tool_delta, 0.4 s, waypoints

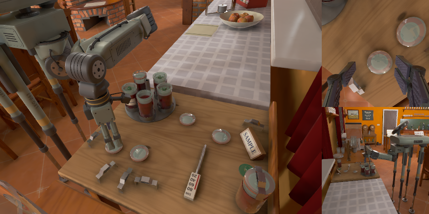R -190 448 390, 0 100 1, 38 1 -93, 76. Base. Camera 504, -5 66 75, 100 7 0

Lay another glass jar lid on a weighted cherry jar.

R492511512499500500500 B500500500
